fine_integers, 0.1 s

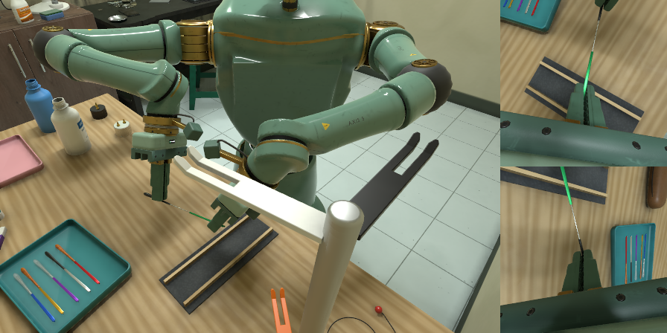R 552 -255 85, 51 -6 -86, 80 -34 50, 3. L 610 -136 74, 1 -53 -85, -89 38 -25, 3. Camera 984 -58 534, -76 -3 -65, -4 100 0
55153,-25525,8498,22458,15505,5645,309,61004,-13600,7361,14510,-23731,6907,334

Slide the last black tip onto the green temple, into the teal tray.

55852,-24013,8523,22447,15515,5660,29,61006,-13622,7370,14498,-23728,6909,31
